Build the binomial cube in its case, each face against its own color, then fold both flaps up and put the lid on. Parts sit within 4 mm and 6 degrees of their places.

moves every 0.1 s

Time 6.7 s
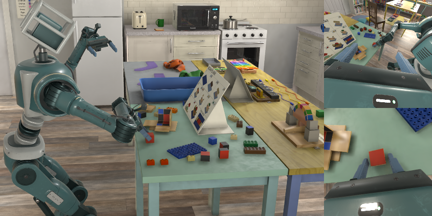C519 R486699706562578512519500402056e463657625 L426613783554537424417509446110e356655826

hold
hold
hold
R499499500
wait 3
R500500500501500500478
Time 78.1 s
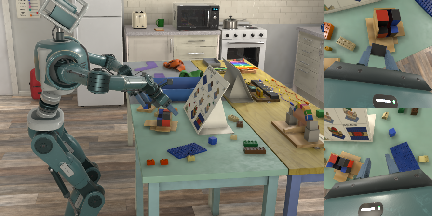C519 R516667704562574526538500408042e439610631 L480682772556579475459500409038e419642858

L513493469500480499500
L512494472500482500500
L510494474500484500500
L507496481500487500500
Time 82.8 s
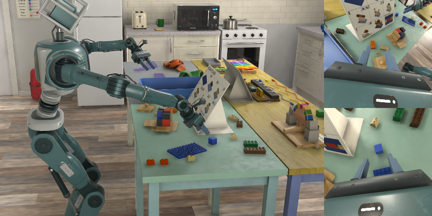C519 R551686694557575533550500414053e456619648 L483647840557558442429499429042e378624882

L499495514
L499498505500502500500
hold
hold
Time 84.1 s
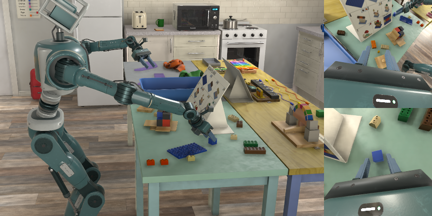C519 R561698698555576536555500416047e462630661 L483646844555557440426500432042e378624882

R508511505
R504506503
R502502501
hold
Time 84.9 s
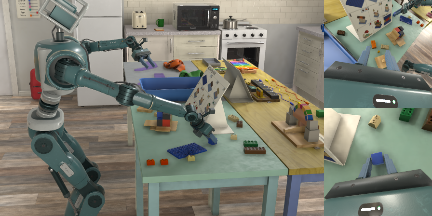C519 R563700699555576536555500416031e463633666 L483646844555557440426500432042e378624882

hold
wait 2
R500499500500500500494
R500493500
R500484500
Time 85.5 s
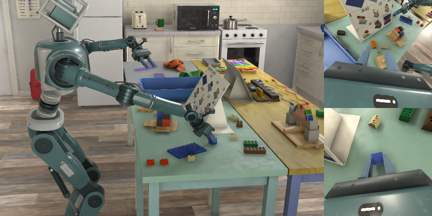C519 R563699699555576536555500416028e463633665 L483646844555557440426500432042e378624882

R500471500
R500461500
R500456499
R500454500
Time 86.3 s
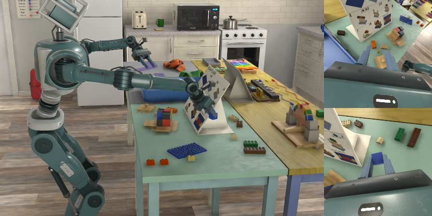C519 R560666701556576535553500415028e461612656 L483646844555557439426500432042e378624882

R461484522500510500500
R455494526501512500500
R452501528500513501500
R453502528500513501500
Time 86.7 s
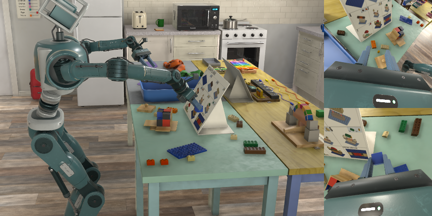C519 R543662711561575525539499408028e456601649 L483646844555557439426500432042e378624882

R453504528500512501500
R453507528501512500500
R454509528501512500500
R454511527501513500500e511499518
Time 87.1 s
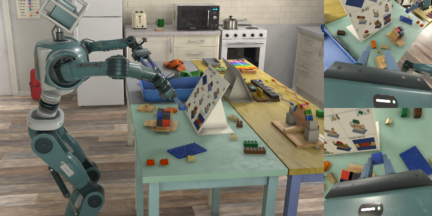C519 R524665723564575515522500403028e457600651 L483646844555557440426500432042e378624882

R454512527500513500500
R454513527500512501500
R454515527500512501500
R455516525500512501500
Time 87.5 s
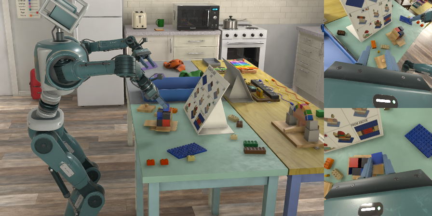C519 R505670734565576503505500400028e463602663 L483646844555557440426500432042e378624882

R458516524500511500500e516507544
R463514521500510500500
R472511516500508500500
R481507510501505501500
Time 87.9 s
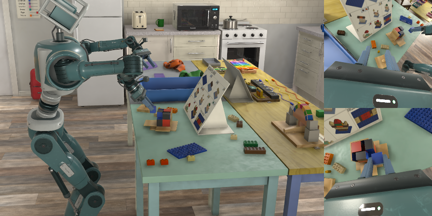C519 R489676744566575494491500400028e469605680 L483646844555557440426500432042e378624882

R491503505
hold
R500500500
hold
hold
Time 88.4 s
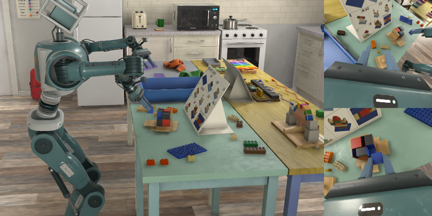C519 R487677745565576493489500401028e469606682 L483646844555557440426500432042e378624882

hold
R505502501
R511505503
R517509504
R521513504
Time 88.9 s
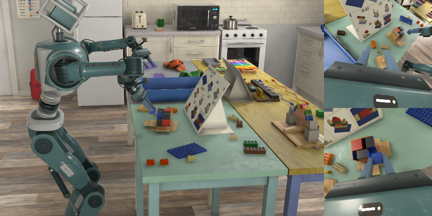C519 R491679746565576493489500401028e470608682 L483646844555557440426500432042e378624882

R520516502
R516517501
R511512504
R508507508
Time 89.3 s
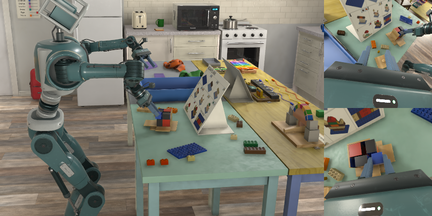C519 R498685746565576493489500401028e470612683 L483646844555557440426500432042e378624882

R505504509e501501512
R503504507
hold
R500501501
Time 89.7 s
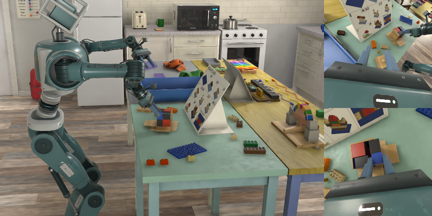C519 R500686749565576493489500401028e470612686 L483646844555557440426500432042e378624882

hold
R500501500
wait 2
R500501500500500500510
R500501500500500500504
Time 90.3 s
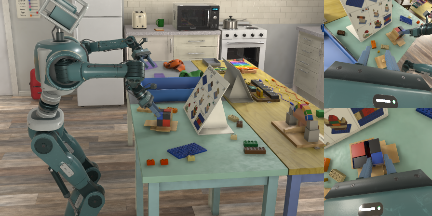C519 R500687749565575493489500401038e470612686 L483646844555557440426500432042e378624882

hold
hold
R497496500
R493491501
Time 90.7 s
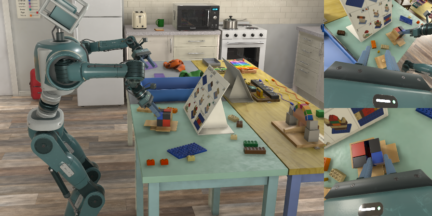C519 R499686749565576493489500401032e470612686 L483646844555557440426500432042e378624882

R486483502
R479476503
R479476505499500499500
R485485509
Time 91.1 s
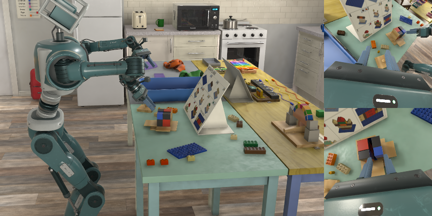C519 R491677751566575493489500401032e470608687 L483646844555557440426500432042e378624882

R493493510500500499500
R498498506500500499500
hold
hold
hold
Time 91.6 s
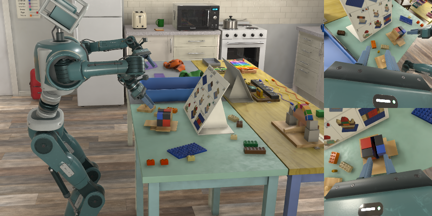C519 R490676753567574493489500401032e470607690 L483646844555557440426500432042e378624882

R500503501500500498540
R500505503500500496540
R500506504500500495540
R501506504500500494540
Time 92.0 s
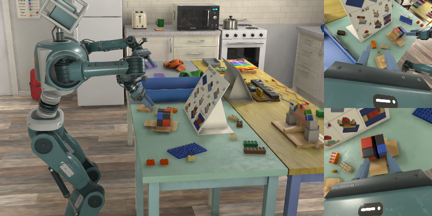C519 R490677754569572493489500401049e470609693 L483646844555557440426500432042e378624882

R501506504499500494540e500502514
R500506504499500494540
R500506504500500494538
R500507504500500495500
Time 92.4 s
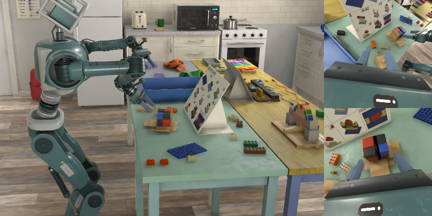C519 R490680756575566492489500401085e470611698 L483646844555557440426500432042e378624882

R501507504499501495500
R503509504499501494500
R511514502500500495500
R519517501500500497500
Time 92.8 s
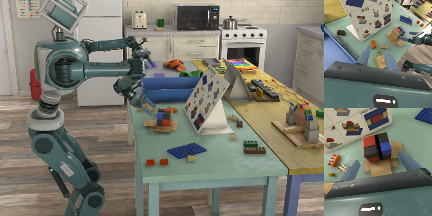C519 R492684758581559491489500401110e470614702 L483646844555557440426500432042e378624882

R525520498
R527520498500500499500
R526519497
R524517498
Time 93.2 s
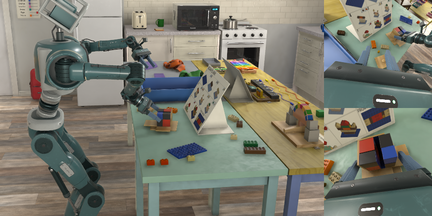C519 R503692756581557490488500401110e470619701 L483646844555557440426500432042e378624882

R519513498
R514510499e500501500
R507505500
hold
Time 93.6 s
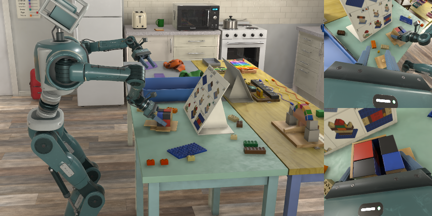C519 R509697756582557491488500401110e470621701 L483646844555557440426500432042e378624882

hold
hold
R500500501500500500460
R500500502
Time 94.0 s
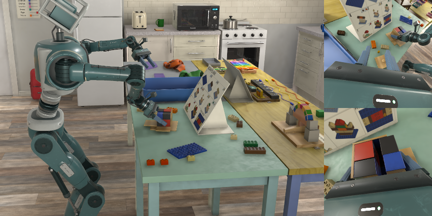C519 R509696756582557491488500401102e470621701 L483646844555557440426500432042e378624882

R500500503
R500500504
hold
R500500502
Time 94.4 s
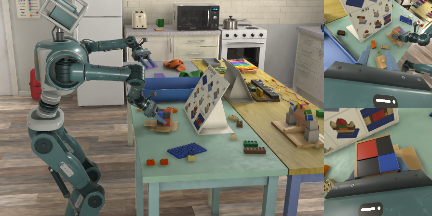C519 R509696757581557491489500401074e470621702 L483646844555557440426500432042e378624882

hold
hold
R500500501500500500515
hold
hold
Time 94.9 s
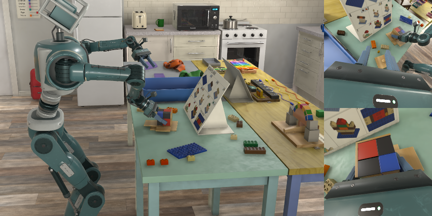C519 R509696758581557491489500401088e470621703 L483646844555557440426500432042e378624882

hold
R499499500
R493495500
R486489501
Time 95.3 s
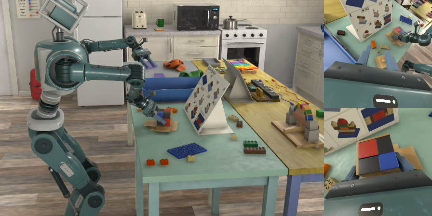C519 R507695758581557491489500401089e470621703 L483646844555557440426500432042e378624882

R477483502
R470479503500500501500
R464478503500500503500
R465481503500500505500
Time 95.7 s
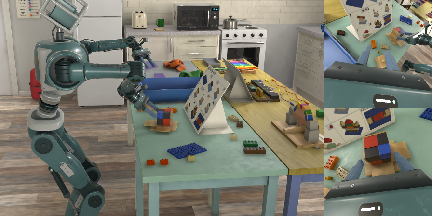C519 R495687759580559491489500401089e470617703 L483646844555557440426500432042e378624882

R470491502501500511500e501491497
R474500502502500517500
R477505501502500519500
R478506501501500519500
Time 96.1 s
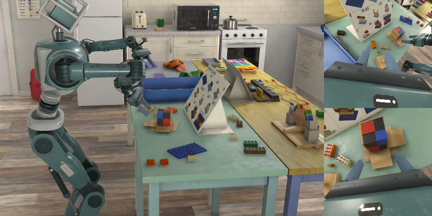C519 R484687760564576493489500401089e470615700 L483646844555557439426500432042e378624882

R479505502501500518500
R483504502501500515500
R487503501501500511500
R492502500501500507500
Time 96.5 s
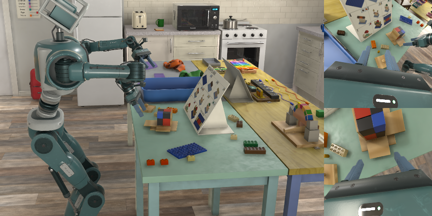C519 R477688761548587494489500401089e471616697 L483646844555557440426500432042e378624882

R496501500
R499501500500500501500
hold
R500500500
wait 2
R504507499500500500508
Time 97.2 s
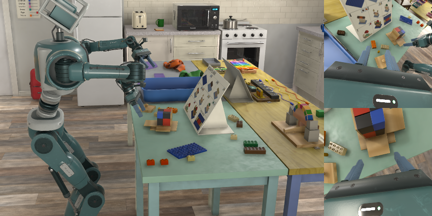C519 R476688761547588494489500401089e471616696 L483646844555557440426500432042e378624882

R508514498
R511521497500499500500
R513524497
R511522498e500508498
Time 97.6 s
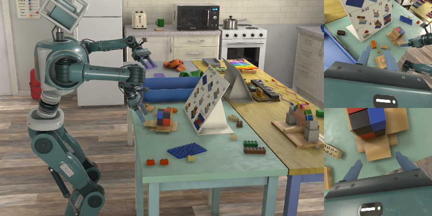C519 R481696760547588495490500401097e470620695 L483646844555557440426500432042e378624882

R508516499 Le500499500
R504508500
hold
hold
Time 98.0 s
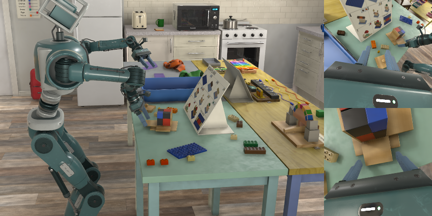C519 R483700759547588495490500401097e470622695 L483646844555557440426500432042e378624882

hold
R500499500500500500482
hold
hold
hold
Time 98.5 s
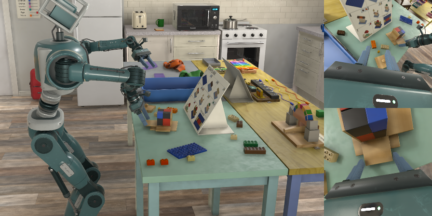C519 R483700759547588495490500401080e470622695 L483646844555557440426500432042e378624882

hold
R501495499500500500497
R502489499
R505484499500500500496
